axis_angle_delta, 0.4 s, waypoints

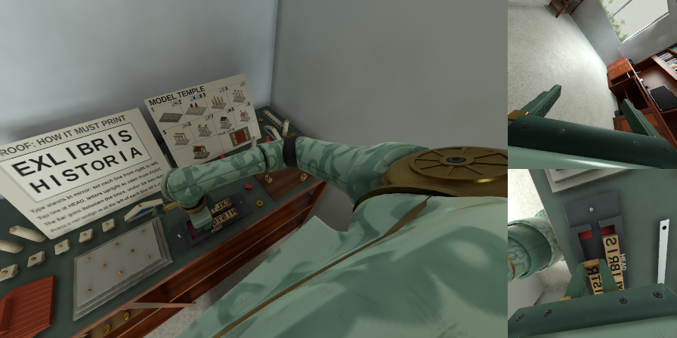R 378 -53 859, -1 0 -100, 99 -11 -1, 25. L -32 376 626, -91 34 -25, 10 75 65, 110. Base. Head -38 51. Camera 121 -47 1381, 49 -39 -78, -62 -79 0

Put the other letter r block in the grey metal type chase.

right position: -0.1 -0.2 -2.4; rotation: -0.33 0.29 -0.90 0.1; gripper: 1.6
base: 0.0 0.0 0.0
